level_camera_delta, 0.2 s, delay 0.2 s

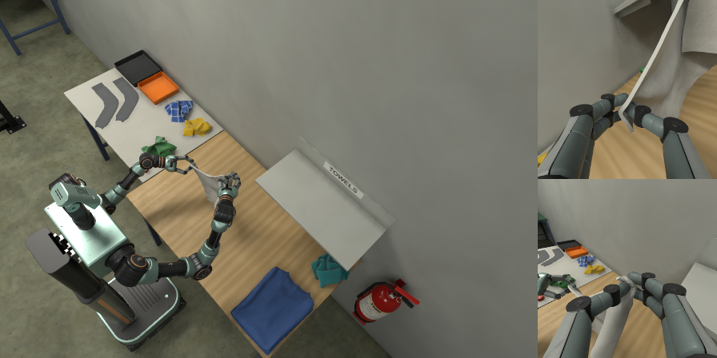R -28 1450 853, 7 31 95, 99 -15 -3, 0, tips 0 -4 141, 12 8 145, -12 9 145. L -236 1685 1044, 94 32 14, 1 38 -93, 0, tips 0 4 141, 12 -5 144, -12 -7 144. Base. Camera 1944, 9 86 50, 99 -10 0

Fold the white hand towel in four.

R509535486500502505500t500521486i500478488m500478489 L482468523523501524500t500478486i500520489m500519490 B500500500
